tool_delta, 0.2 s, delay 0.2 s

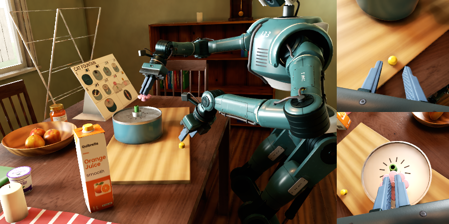R -115 322 1199, -44 77 -47, -74 0 68, 9. L 44 437 1000, -39 77 51, 80 0 60, 39. Base. Camera 1262, -2 33 95, 100 5 0

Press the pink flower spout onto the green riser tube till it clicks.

R506501506500500500491 L500500500 B500500500
